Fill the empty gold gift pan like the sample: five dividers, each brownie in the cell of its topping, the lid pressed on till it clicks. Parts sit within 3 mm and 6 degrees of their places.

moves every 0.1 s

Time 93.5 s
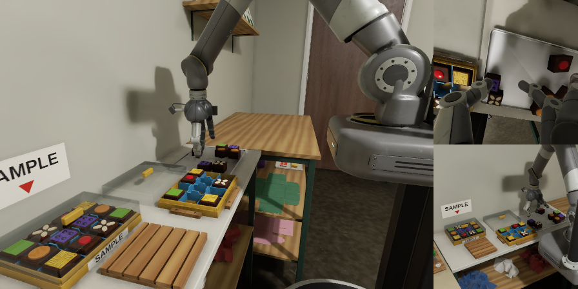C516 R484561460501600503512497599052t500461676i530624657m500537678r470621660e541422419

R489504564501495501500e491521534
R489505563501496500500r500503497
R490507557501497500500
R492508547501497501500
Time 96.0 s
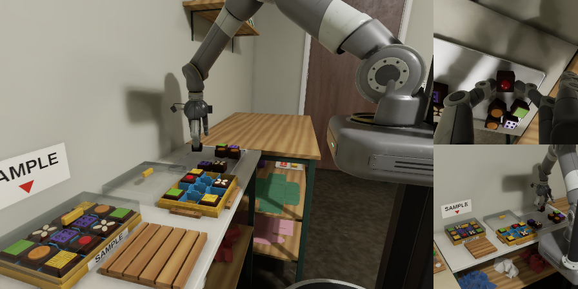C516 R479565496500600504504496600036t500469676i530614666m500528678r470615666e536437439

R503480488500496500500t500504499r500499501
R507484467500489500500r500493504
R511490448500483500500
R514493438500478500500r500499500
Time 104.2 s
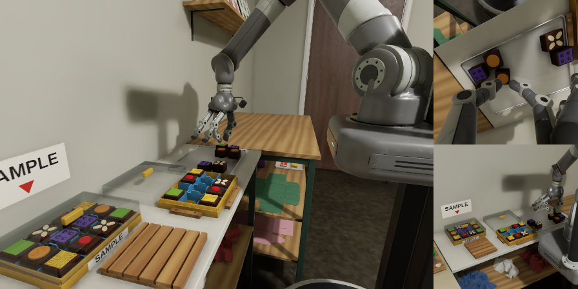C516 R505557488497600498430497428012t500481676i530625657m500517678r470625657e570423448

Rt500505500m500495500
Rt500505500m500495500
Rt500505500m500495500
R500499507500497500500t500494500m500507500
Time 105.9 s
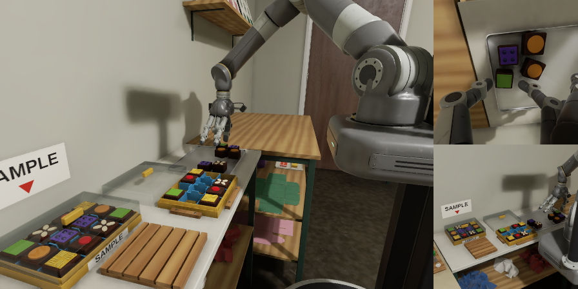C516 R505566508498600497455497411051t500462676i530624657m500536678r470625657e569437463

R500512502t500505500m500495500
R500508501t500506500m500495500
R500504500500500500500t500506500m500495500
Rt500505500m500495500
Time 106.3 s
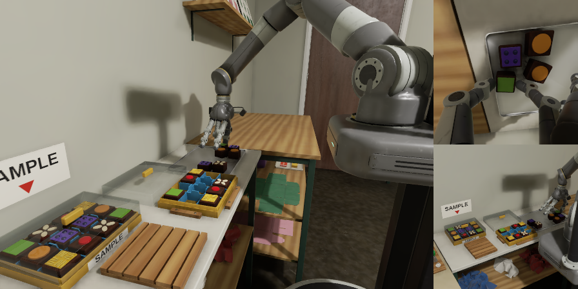C516 R505570509498600497455496411039t500468676i530624657m500530678r470625657e568439464

Rt500502499i500499501m500496499r500499501
Rt500503499i500496504m500493498r500495505
Ri500494505r500493506
Rt500505499i500492506m500493498r500492506
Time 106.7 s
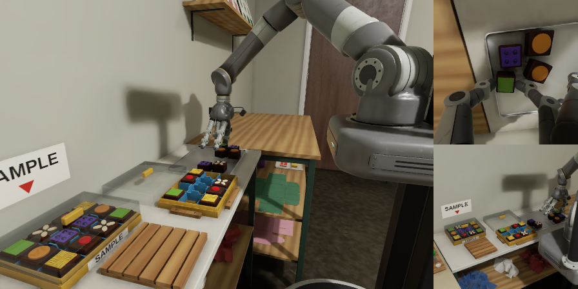C516 R505570509498600497455496411037t500469676i530620661m500529678r470618663e568439464

R500498500i500492506r500495504
R500496500i500493505r500499501
R500491500i500494504r500501499
R500486500i500494504
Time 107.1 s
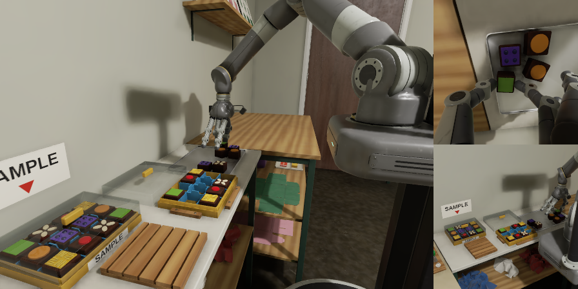C516 R505567509498600497455497411035t500470676i530612666m500528678r470613667e569438463

R500480500i500495504
R500478496500502500500i500496503r500498501
R501482477500510500500i500496503r500496503
R502487455500519499500
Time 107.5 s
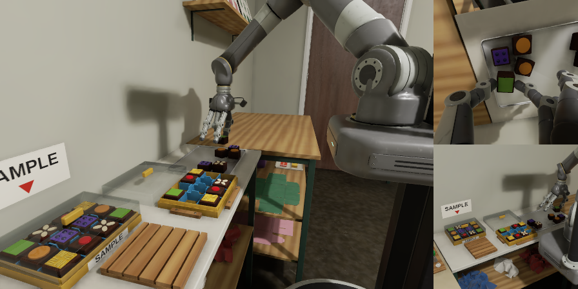C516 R505559502498600497446496416034t500470676i530607670m500528678r470611668e570432458

R502491439500526499500r500496502
R502494433500531500500r500499500
R502497432499534500500
R502499433499536500500t500504499r500497501
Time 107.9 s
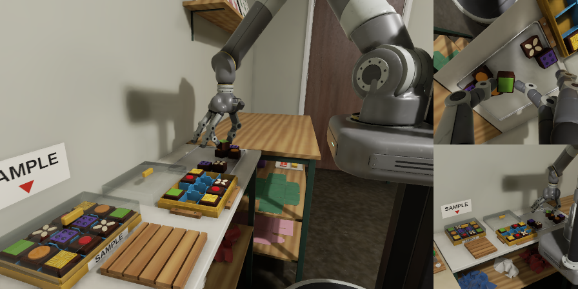C516 R505557476497600499416497446034t500470676i530606671m500527678r470609669e568418441

R502500435499536500500
R502501436499535500500
R502502437499533500500
R502504437499531499500
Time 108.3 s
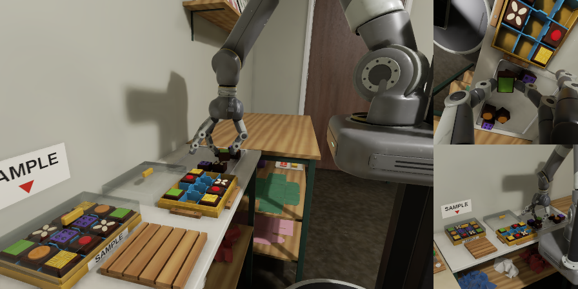C516 R506557443496600500400496503034t500470676i530606671m500527678r470605671e565411423

R502506441499527499500
R501509449500522500500
R501507466500515500500
R501503485
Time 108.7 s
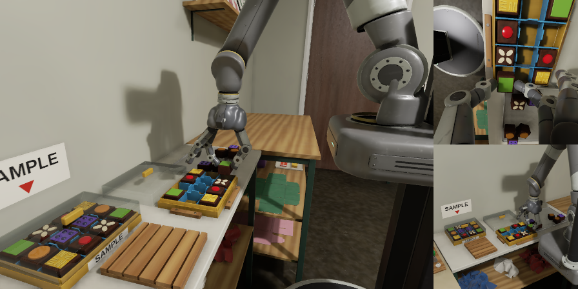C516 R506560425497600502405497530034t500470676i530606671m500527678r470605671e561409411

hold
R500500501
hold
R500502500
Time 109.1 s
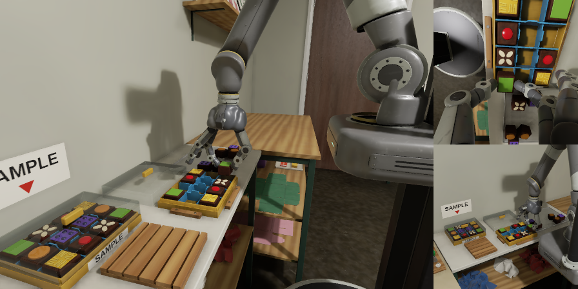C516 R506561424497600501405497531034t500470676i530606671m500527678r470605671e561409411

R501507500
R501512499
R500517499
R500515500
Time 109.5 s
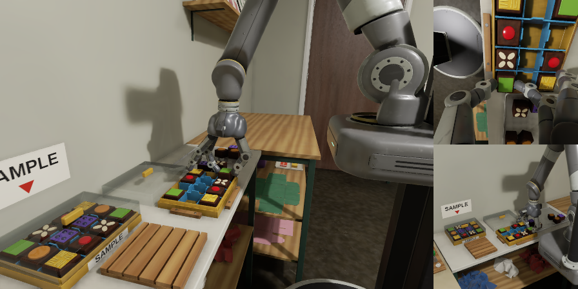C516 R506567424497600501405497531034t500470676i530606671m500527678r470605671e556411413

hold
hold
hold
R500500500
Rt500502500m500497500
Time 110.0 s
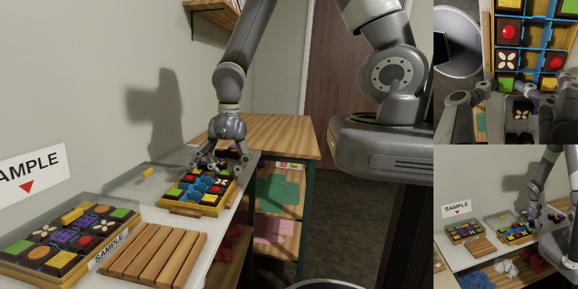C516 R506568424497600501405497531034t500470676i530606671m500527678r470605671e555412414

R500501500t500499500m500499500
Rt500498500m500502500
R500501501t500497500m500503500
Rt500496500m500504500
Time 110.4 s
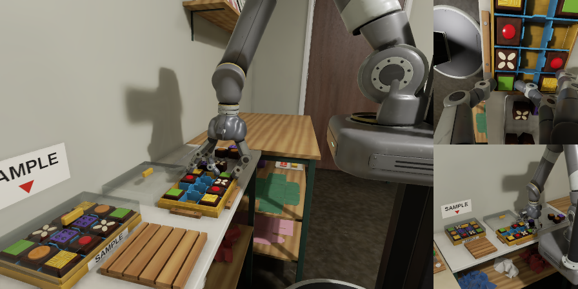C516 R506568424497600501405497531038t500468676i530606671m500530678r470605671e555412414

Rt500493500i500505497m500507500r500506497
R500495500i500512492r500511493
R500488500t500495500i500515490r500515490
R502485511i500512490m500502500r500512491
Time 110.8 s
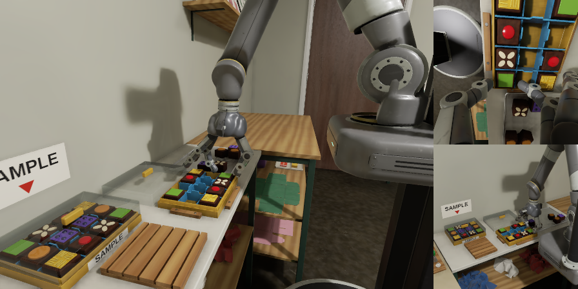C516 R506565425497600501405497531051t500462676i530619662m500536678r470617663e557411413

R504487532i500508493r500509493
R506491550499501500500i500505496e515501523
R508494560i500503497e512504528
R508497563500501500500i500505496r500502499e508506528
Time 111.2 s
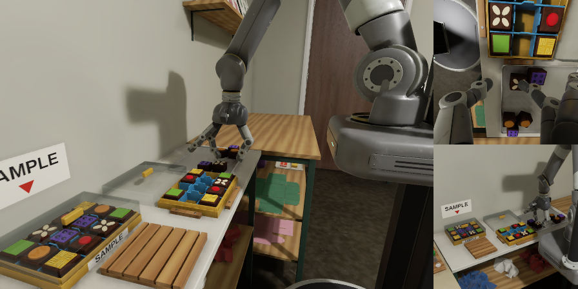C516 R509561444497600501405497531052t500461676i530622659m500536678r470623658e563411421

R508499563500502500500
R508500564
R508501564501501500500
R508503563501502500500r500501499
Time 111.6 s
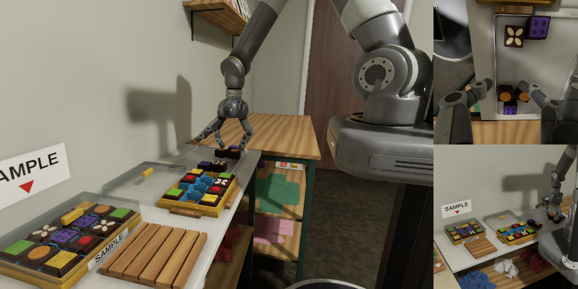C516 R514561476497600500406497534052t500461676i530625657m500536678r470624658e566416434

R508505562
R507508557
R506510547501501500500
R504508530
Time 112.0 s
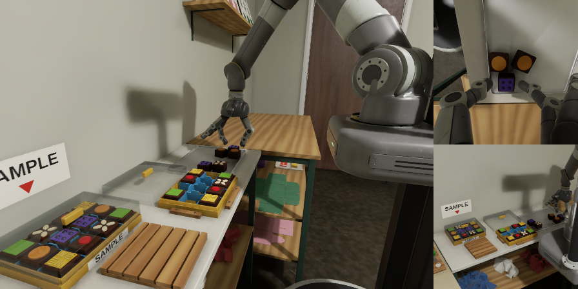C516 R517565499497600500406497535052t500461676i530625657m500536678r470623658e566424448

R501503512
R500500502
hold
hold
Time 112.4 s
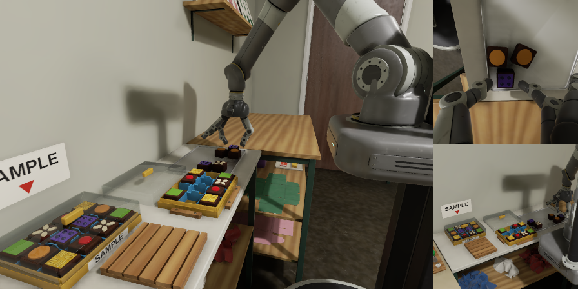C516 R517565501497600501407497535052t500461676i530625657m500536678r470623658e566425449

hold
hold
R500500499
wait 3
R500505500t500506500m500495500
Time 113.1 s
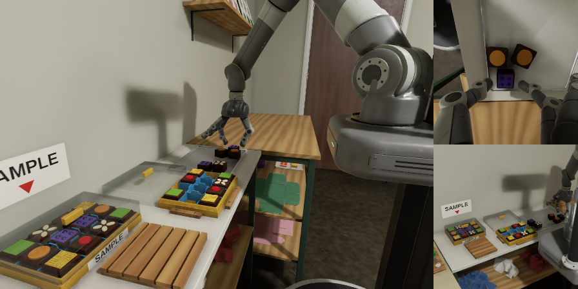C516 R517565500497600501407497535052t500461676i530625657m500536678r470623658e566425449

R500511500
R500511500500499500500m500495500
R500508500t500506500m500495500
R500504500t500506500m500495500
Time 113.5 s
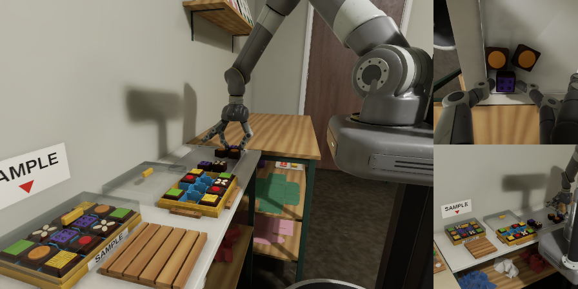C516 R517569500497600501406497534041t500467676i530625657m500531678r470623658e565427451

Rt500502500m500499500
Rt500502499i500498501m500496499r500500499
Rt500503498i500494505m500494498r500497503
Rt500505498i500493506m500493498r500495504
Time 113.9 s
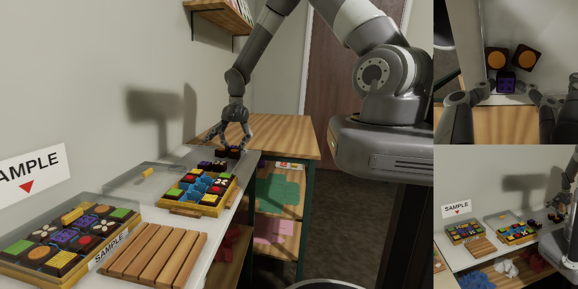C516 R517570500497600501406497535038t500468676i530622659m500530678r470621661e565427451

Rt500505499i500492506r500495504
R500499500i500492506m500494499
R500496500i500492506r500494504
R500491500i500492505
